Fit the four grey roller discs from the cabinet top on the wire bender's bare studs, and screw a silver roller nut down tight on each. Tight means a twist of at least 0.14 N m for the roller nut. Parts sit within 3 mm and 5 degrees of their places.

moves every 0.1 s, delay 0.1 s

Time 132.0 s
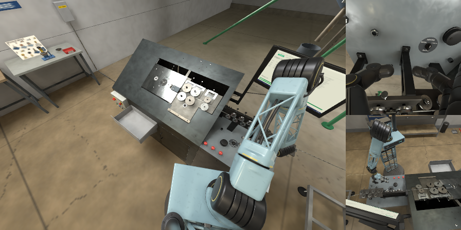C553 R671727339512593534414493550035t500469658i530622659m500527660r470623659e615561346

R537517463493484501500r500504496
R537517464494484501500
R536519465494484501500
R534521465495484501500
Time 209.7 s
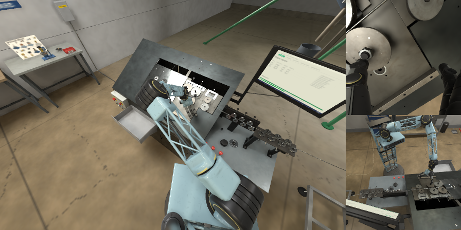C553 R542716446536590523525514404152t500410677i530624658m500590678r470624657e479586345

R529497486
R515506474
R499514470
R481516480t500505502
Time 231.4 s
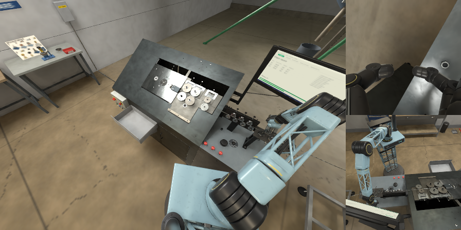C553 R728735404522592532472537412036t500469658i530624657m500528660r470625657e653589326

R495524478490500520500
R494528477489500520500
R489531477490499518500
R485533478492499514500
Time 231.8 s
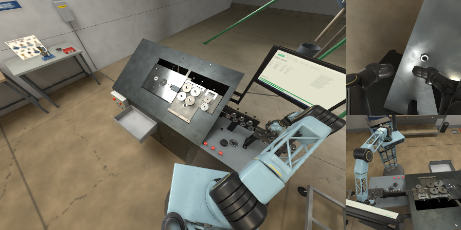C553 R726745393493598517463513408036t500469658i530624657m500528660r470625657e659606324

R485530479493499511500
R487524481495499509500
R492515488497499505500
R497505495
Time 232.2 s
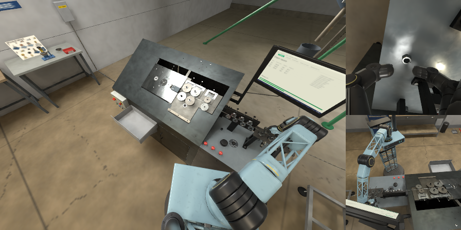C553 R719758383476597506463497407036t500469658i530624657m500528660r470625657e661623323

hold
hold
R498509501499500497500
R496518502498500494500
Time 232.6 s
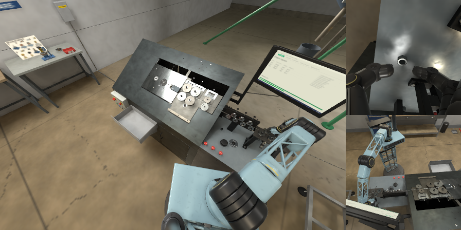C553 R719759382475597505464495407036t500469658i530624657m500528660r470625657e661624323

R494521503499500495500
R495519502
R498511500500500499500
R499503500
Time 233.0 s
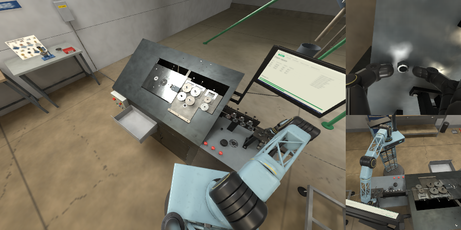C553 R717767383480598503464496407036t500469658i530624657m500528660r470625657e659627326

hold
hold
hold
hold
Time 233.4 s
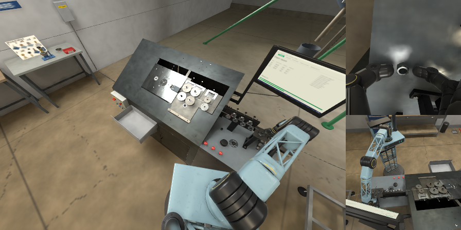C553 R717768383481598504464496407035t500470658i530624657m500528660r470625657e659627326

Rt500503500m500497500
Rt500507500m500493500
Rt500510500m500490500
R500500500t500507500m500497500
Rt500500499i500499501m500498498r500498502
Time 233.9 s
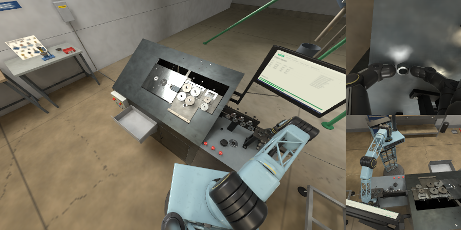C553 R716768383481598503464496407024t500475658i530624657m500522660r470625657e658627326

Rt500500498i500494505m500495496r500495505
Rt500502497i500493506m500490495r500493506
Ri500492506m500492497r500492507
Rt500505498i500492506m500493498r500492506
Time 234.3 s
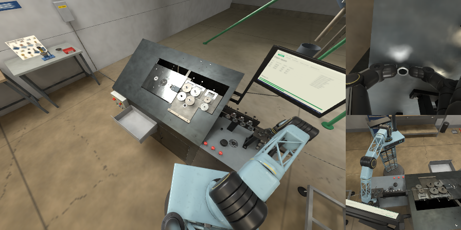C553 R717768383481598503464496407020t500476657i530620661m500519658r470621661e658627326

Ri500492506m500493498r500492506
Rt500506499i500492506r500492506
Rt500506498i500492505m500492497r500492505
hold
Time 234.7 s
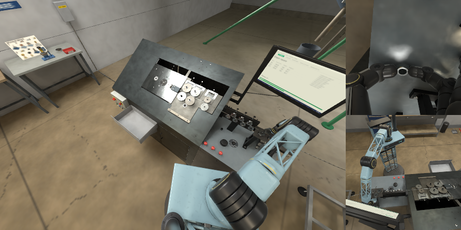C553 R717768383481598503464496407019t500476657i530616664m500519659r470611668e658627326

R502495502501499499500i500492505m500491497r500498501
R504484506502496498500i500492505r500496502
R506474511503492496500i500492505r500495503
R508469517503488493500i500492505e497472503
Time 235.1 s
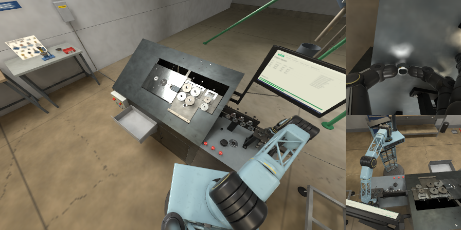C553 R717765384482598503466497406019t500477657i530609668m500519660r470605672e658625327

R508468520503486491500i500492504r500496502
R507467519504485490500i500492504m500491496r500498501
R506466517504485489500i500493504
R504466515503486488500r500499500
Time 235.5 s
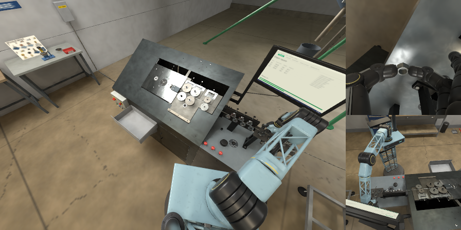C553 R721752392493600506486505401019t500477657i530599674m500519660r470599675e656611329

R502470515503486487500
R500476515503486488500
R499480514502486488500i500499500r500497501
R498484512501485488500
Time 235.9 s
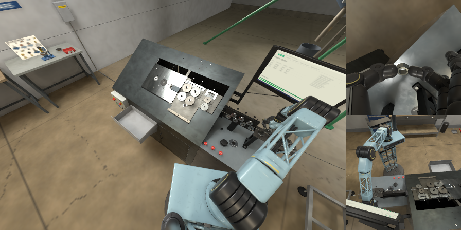C553 R723739399510599512509511401019t500477657i530595676m500519660r470598675e651595331

R496485511500485488500
R495484509500485488500
R493480507499484489500
R491477505498484490500
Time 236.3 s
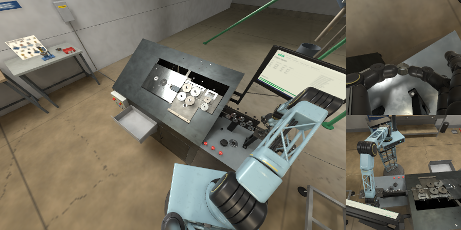C553 R722732403524596517533508406019t500477657i530594676m500519660r470596676e644585334

R488472503498485490500
R484468500497484491500
R480462497495484492500
R478458493494484493500e476457493
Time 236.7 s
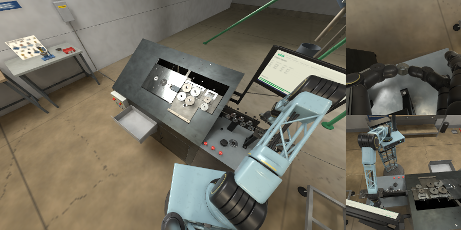C553 R716720405534592521556499417019t500477657i530594676m500519660r470596676e636572335

R474457492494483494500
R472459491493483495500
R469463494492483496500
R466468499491484497500
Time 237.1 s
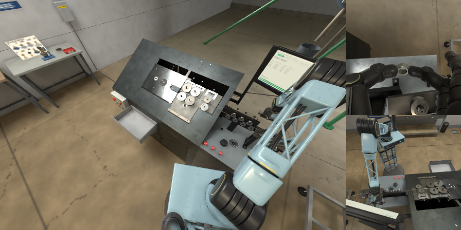C553 R706702402537590523575486435019t500477657i530594676m500519660r470596676e625553332

R466473501491484498500
R466477504492483498500
R466481505492483498500
R465483506492483498500e485483492
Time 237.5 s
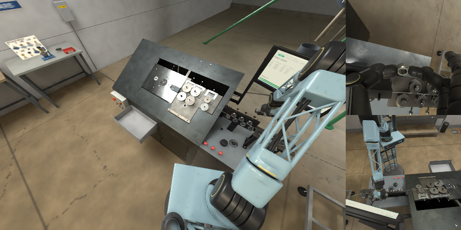C553 R691689401537590522587475458019t500477657i530594676m500519660r470596676e615541328

R466485507492483497500e487485492
R467487507492483497500e487487494
R467489508492482498500e487489495
R466490509493482498500e488490495
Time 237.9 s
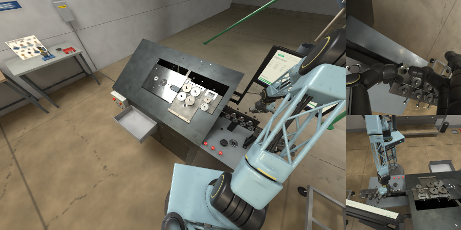C553 R676683404536591521593467486019t500477657i530594676m500519660r470596676e607534325

R466491509493483498500
R467492508493483497500
R467493510493482497500
R467495510493483497500
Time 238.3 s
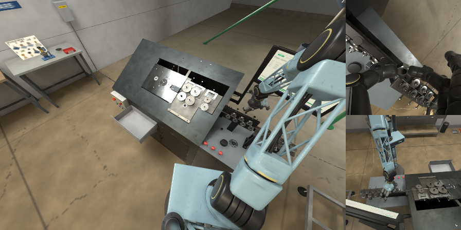C553 R661679408534592521592463515019t500477657i530594676m500519660r470596676e601529324

R468495510494483497500
R468496510494482497500
R468496510494482497500e495496498
R467497510494482497500
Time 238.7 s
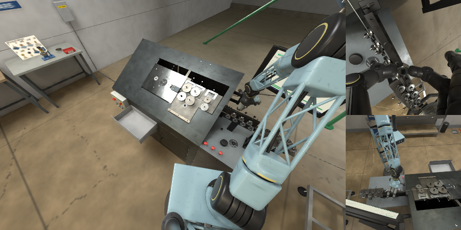C553 R647676412533592521582461542019t500477657i530594676m500519660r470596676e596527324

R476498508496487498500
R488499505498494500500
R498500501
R502500499500500500500
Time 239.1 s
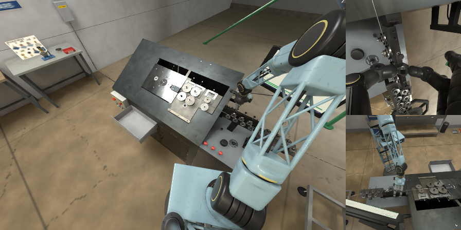C553 R637676415532592522570461559019t500477657i530594676m500519660r470596676e594526324

hold
hold
R486499505498492499500
R473499510496485497500
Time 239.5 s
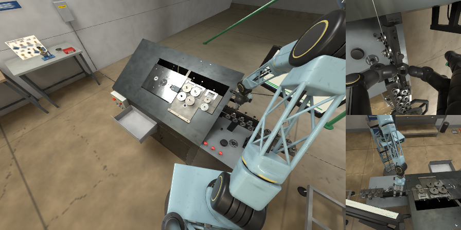C553 R637676415532592522570461560019t500477657i530594676m500519660r470596676e594526324

R466499512495482496500
R466500513495482496500
R469500512495482496500
R469501512496482496500e493501505
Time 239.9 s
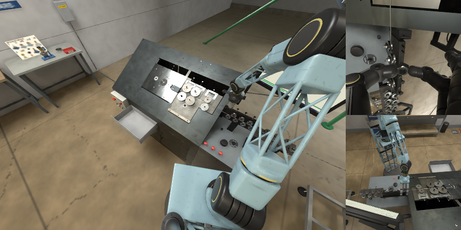C553 R624675419531592524551463577019t500477657i530594676m500519660r470596676e590526326

R467501513496482496500e493502506
R466502513496482496500e492503507
R468503514496482495500e492504508
R469503514496482495500
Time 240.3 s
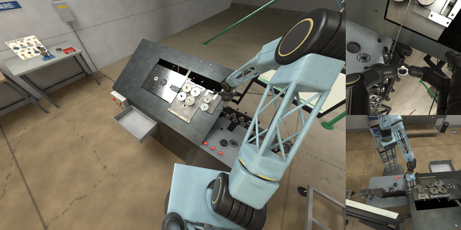C553 R609676425530591527525465590019t500477657i530594676m500519660r470596676e586527328

R468503514496482495500
R467504514497482495500
R467504515497482495500
R468505515497482495500
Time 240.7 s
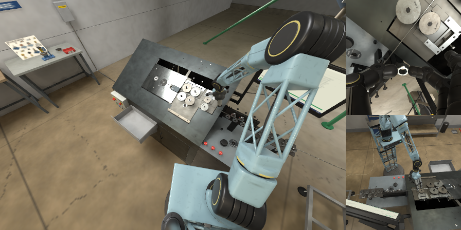C553 R595678431530591530496470595019t500477657i530594676m500519660r470596676e582529332

R468506515497482495500
R468506515497482495500e493509512
R467505516498482494500e493509512
R468506516498482494500e490510513
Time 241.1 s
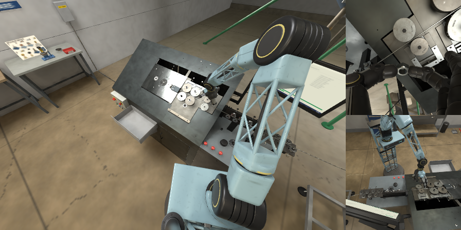C553 R581680437528590533468476592019t500477657i530594676m500519660r470596676e578532337

R468507517498482494500
R467507517498482494500
R467508517498482494500
R468508517498482493500
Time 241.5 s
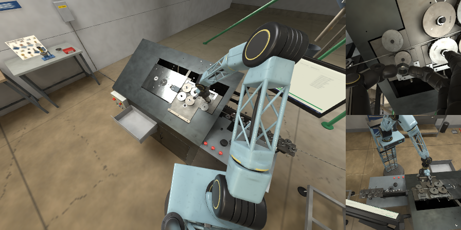C553 R567683444527588538442483580019t500477657i530594676m500519660r470596676e573537343

R468508517499483493500
R468508517499483493500e487514514
R468509517499482492500e488515514
R469509518499482492500
